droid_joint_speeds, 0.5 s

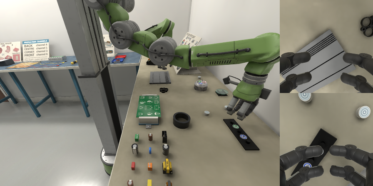R joints 18 28 28 42 139 121 83, 601 -364 53, 0 1 -100, 80 60 1, 9, tips 18 -12 130, 18 13 131, -18 13 130, -18 -13 130. L joints -26 -49 84 75 56 -143 135, 351 65 105, 0 1 -100, -60 -80 -1, 47, tips 18 32 131, 18 -31 131, -18 -31 131, -18 32 131. Torso joints 775. Base. Camera 273 -784 413, -12 85 -51, 99 9 -8

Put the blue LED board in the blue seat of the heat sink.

[0.24, 0.44, -0.35, -0.31, 0.17, -0.32, -0.17, 0.93, 0.000, 0.000, 0.000, 0.000, 0.000, 0.000, 0.000, 0.000, 0.000, 0.000, 0.000, 0.000, 0.00, 0.00, 0.00, 0.00, 0.00, 0.00, 0.00, 0.62, 0.000, 0.000, 0.000, 0.000, 0.000, 0.000, 0.000, 0.000, 0.000, 0.000, 0.000, 0.000, 0.000, 0.000, 0.000, 0.000]
